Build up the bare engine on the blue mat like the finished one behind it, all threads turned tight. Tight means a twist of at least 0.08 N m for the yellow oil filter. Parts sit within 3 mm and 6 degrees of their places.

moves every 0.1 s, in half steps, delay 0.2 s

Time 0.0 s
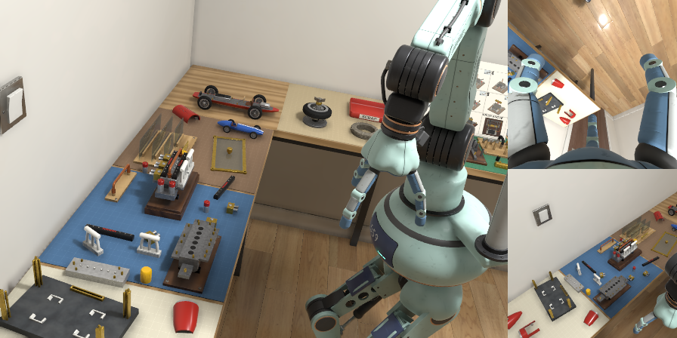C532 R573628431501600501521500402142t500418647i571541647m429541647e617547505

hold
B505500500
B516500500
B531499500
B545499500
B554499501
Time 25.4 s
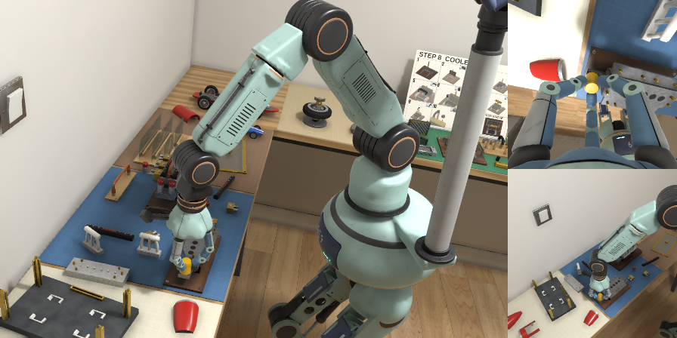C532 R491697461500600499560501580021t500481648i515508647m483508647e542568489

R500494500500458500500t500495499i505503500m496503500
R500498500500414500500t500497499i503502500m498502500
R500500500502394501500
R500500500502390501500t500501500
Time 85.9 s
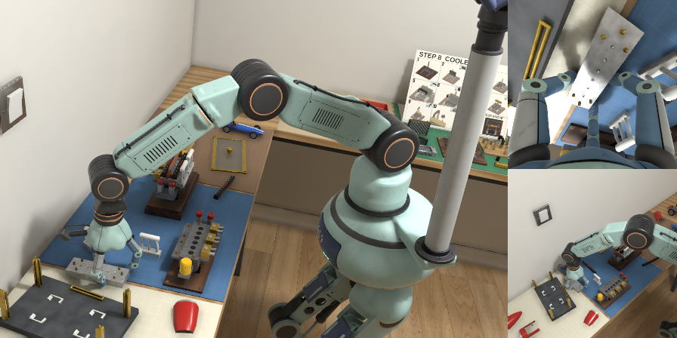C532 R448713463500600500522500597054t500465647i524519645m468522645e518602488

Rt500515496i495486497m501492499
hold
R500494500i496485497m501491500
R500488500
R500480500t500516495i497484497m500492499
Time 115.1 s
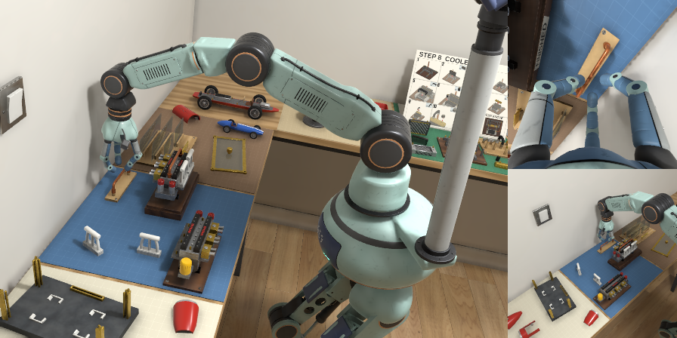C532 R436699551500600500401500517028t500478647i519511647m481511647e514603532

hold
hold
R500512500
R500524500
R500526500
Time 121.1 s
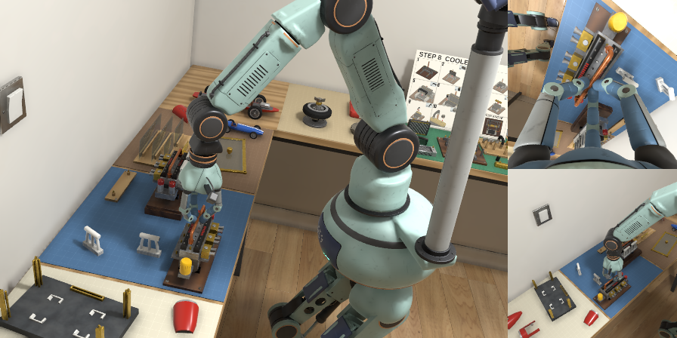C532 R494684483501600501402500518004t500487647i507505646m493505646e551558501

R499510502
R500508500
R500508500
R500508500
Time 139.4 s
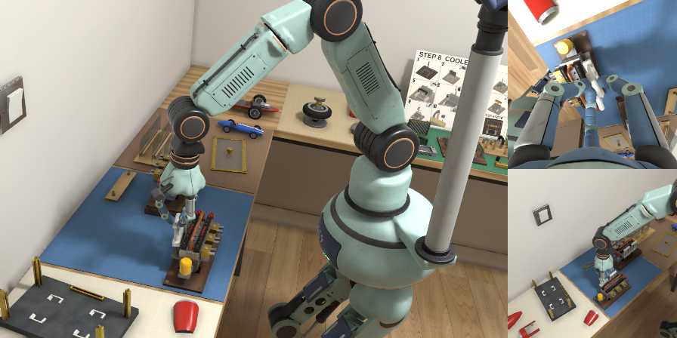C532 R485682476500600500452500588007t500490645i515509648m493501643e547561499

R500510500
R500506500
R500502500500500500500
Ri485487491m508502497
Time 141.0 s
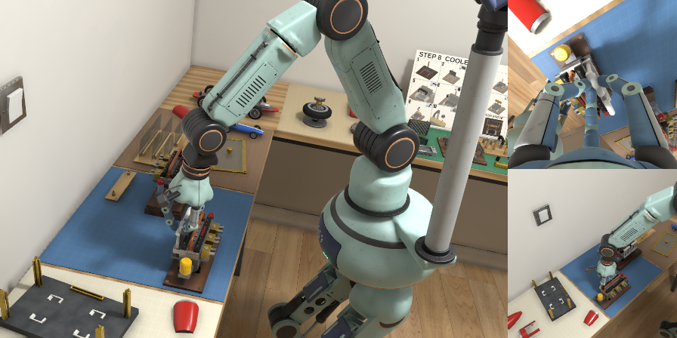C532 R487687476491600501460495591007t500490645i515508648m493502643e549560498

R500508500
R500508500
hold
hold
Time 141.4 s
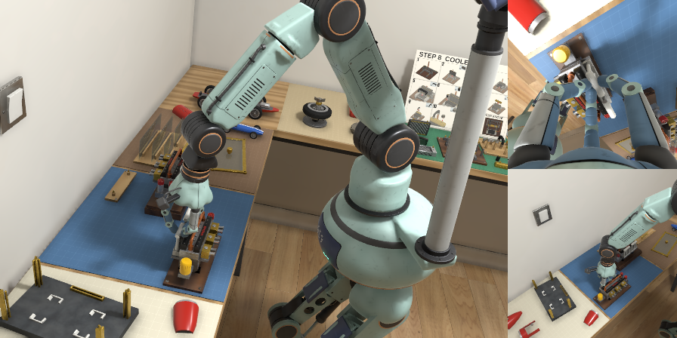C532 R487688476491600501460495591007t500490645i515508648m493501643e548561498

hold
R500502500t500503498i492494495m504501499
R500500500t500501500i499500500m501500500
Rt500498500i502501500m498501500
Rt500496500i503502500m496502500
Rt500492500i505502499m492506501
Rt500490501m490508502
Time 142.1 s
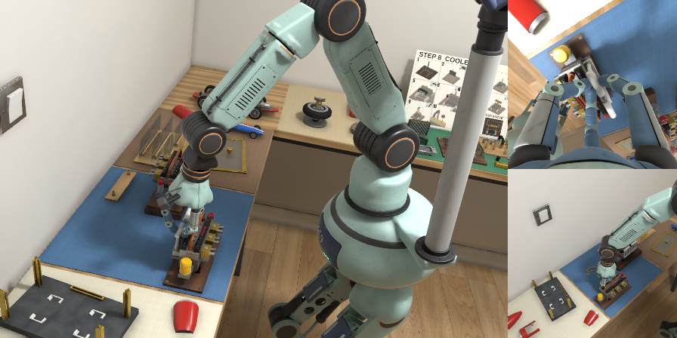C532 R487688476491600501460495591010t500489645i517510648m492502643e548561498

R500498500t500493502i501500499m492507503
R500486500
R500470500t500495501i502502500m495504502
R501444498t500484500i513508500m485509501
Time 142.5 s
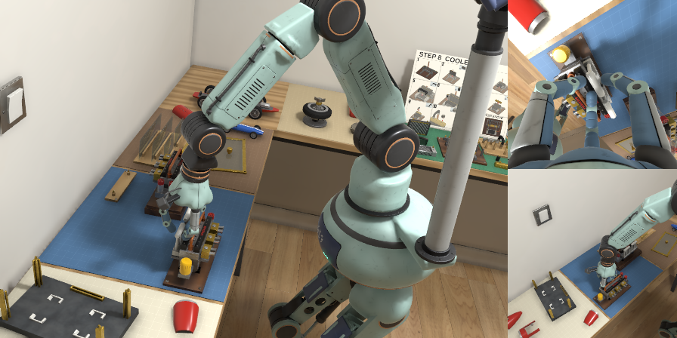C532 R487688476491600501460495591026t500479646i520511647m483509645e549561498

R504418495t500479500i517510500m481511501
R506410489
R508416484
R507440486
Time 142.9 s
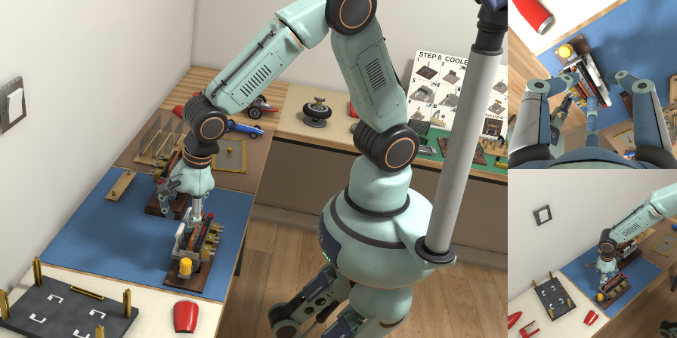C532 R487674475491600501460495591058t500462647i532518647m468518647e557555501

R506466489
R502486494
R499492497
hold
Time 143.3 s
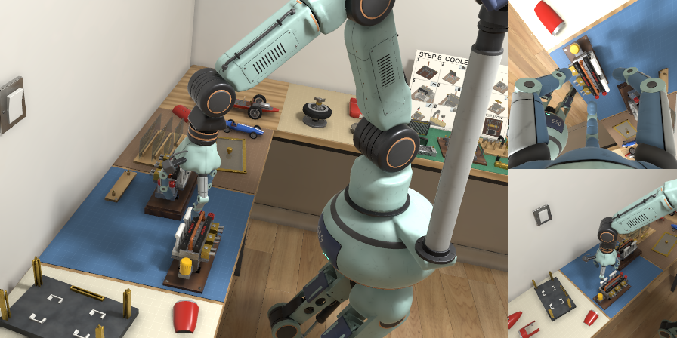C532 R489663472491600501460495591069t500457647i537521647m463521647e562552502

hold
hold
hold
hold
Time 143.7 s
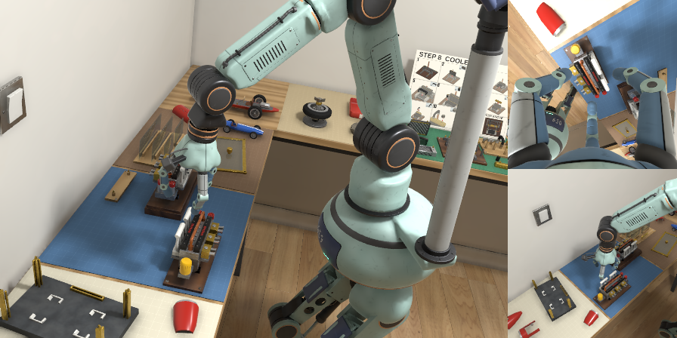C532 R489662472491600501460495591069t500457647i537521647m463521647e562552502

hold
hold
hold
hold
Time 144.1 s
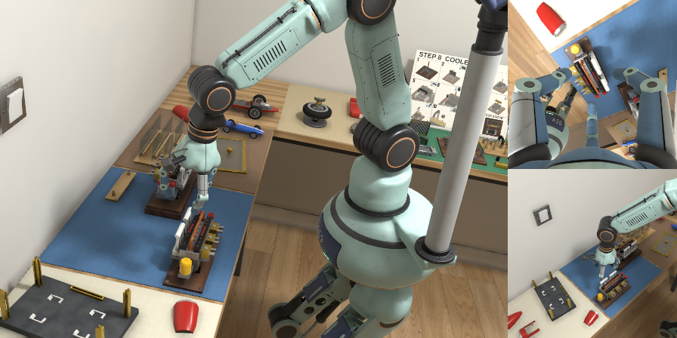C532 R489662472491600501460495591069t500457647i537521647m463521647e562552502

hold
hold
hold
hold
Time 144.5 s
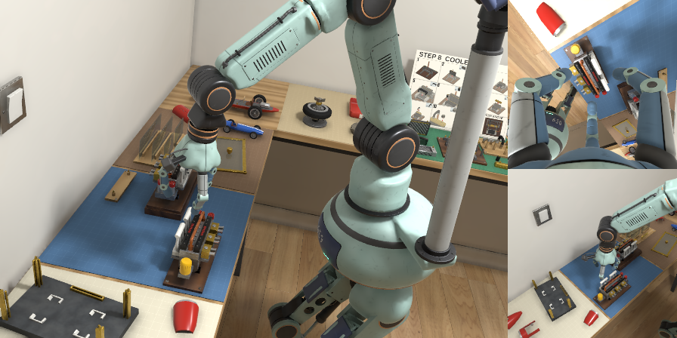C532 R489662472491600501460495591069t500457647i537521647m463521647e562552502

done
